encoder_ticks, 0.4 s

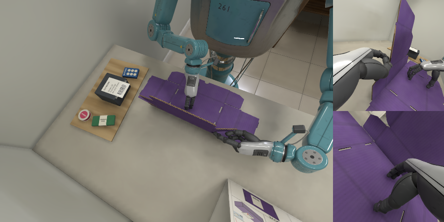R joints 31 19 -57 119 2 -89 50, 418 -38 17, 0 1 -100, 98 20 1, 79, tips 14 1 124, 21 92 126, 4 97 125. L joints 48 34 -36 63 118 -74 -20, 514 153 99, -50 -73 -47, -80 60 -9, 0, tips 32 -78 94, 28 -109 122, 6 -40 64. Torso joints 272. Base. Camera 721 59 657, -28 -25 -93, -46 88 -10
2400,2261,1405,3403,2067,1034,2612,79,14,1,124,21,92,126,4,97,125,2596,2431,1639,2766,3386,1204,1821,0,32,-78,94,28,-109,122,6,-40,64,272,0,0,2048

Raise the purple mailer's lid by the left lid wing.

2391,2264,1398,3386,2061,1046,2615,82,15,-1,125,21,95,125,4,96,125,2520,2436,1674,2804,3403,1370,1856,0,32,-78,95,28,-110,122,6,-40,64,271,0,0,2048
